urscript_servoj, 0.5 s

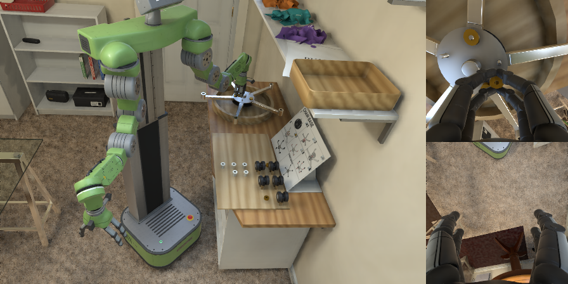R joints 52 -21 77 55 123 144 40, 325 -510 976, 0 0 -100, 86 52 0, 126, tips 18 -74 147, 18 74 147, -18 74 147, -18 -74 147. L joints 101 39 -1 63 136 125 141, -19 732 899, 0 0 -100, 27 -96 0, 0, tips 18 5 147, 18 -7 147, -18 -7 146, -18 6 146. Torso joints 787. Base. Camera 985 -735 1978, -48 59 -65, 73 68 7
servoj([0.9081, -0.3610, 1.3382, 0.9578, 2.1459, 2.5140, 0.6943]) # right
rq_move(0) # right
set_thumb([0.018, -0.074, 0.147]) # right
set_index([0.018, 0.074, 0.147]) # right
set_middle([-0.018, 0.074, 0.147]) # right
set_ring([-0.018, -0.074, 0.147]) # right
servoj([1.7571, 0.6773, -0.0175, 1.0917, 2.3779, 2.1856, 2.4651]) # left
rq_move(255) # left
set_thumb([0.018, 0.005, 0.147]) # left
set_index([0.018, -0.007, 0.147]) # left
set_middle([-0.018, -0.007, 0.146]) # left
set_ring([-0.018, 0.006, 0.146]) # left
set_torso([0.787])
set_base([0.000, 0.000, 0.0000])

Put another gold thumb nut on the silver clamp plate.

servoj([1.7370, 0.6757, -0.0219, 1.0973, 2.3778, 2.1828, 2.6073]) # left
set_thumb([0.018, -0.001, 0.144]) # left
set_index([0.018, 0.001, 0.143]) # left
set_middle([-0.018, 0.000, 0.144]) # left
set_ring([-0.018, 0.001, 0.144]) # left
set_base([0.000, 0.000, 0.0001])
